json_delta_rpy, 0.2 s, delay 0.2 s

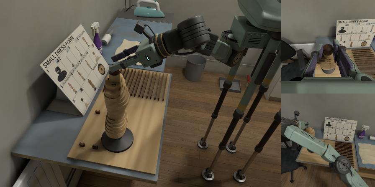R 744 506 390, 83 -14 -55, -17 -99 -1, 29. Base. Camera 643 1059 756, 3 -76 -65, -100 -8 4

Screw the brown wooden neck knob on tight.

{"arm": {"rotation": {"roll": -0.1, "pitch": 0.1, "yaw": -0.2}, "grip": 0.36}}
